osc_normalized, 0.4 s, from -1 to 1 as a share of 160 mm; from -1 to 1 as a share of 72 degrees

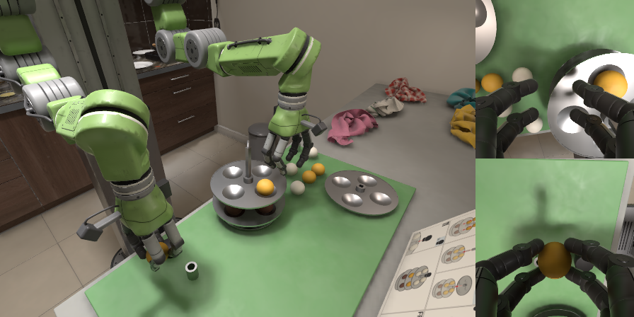R 536 -204 115, 1 0 -100, -100 -6 -1, 21, tips 19 -18 146, 18 18 146, -18 18 146, -18 -18 146. L 581 143 151, 0 -1 -100, -21 -98 0, 37, tips 19 26 146, 18 -26 147, -18 -26 147, -18 26 146. Base. Camera 852 -306 503, -59 60 -55, 73 68 -3

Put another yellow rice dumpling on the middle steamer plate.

[-0.040, 0.500, 0.202, 0.002, -0.002, -0.017, 0.91, 0.000, 0.000, 0.000, 0.000, 0.000, 0.000, 0.000, 0.000, 0.000, 0.000, 0.000, 0.000, 0.005, 0.404, -0.104, 0.001, -0.002, -0.345, 0.43, 0.000, 0.000, 0.000, 0.000, 0.000, 0.000, 0.000, 0.000, 0.000, 0.000, 0.000, 0.000, 0.000, 0.000, 0.000]
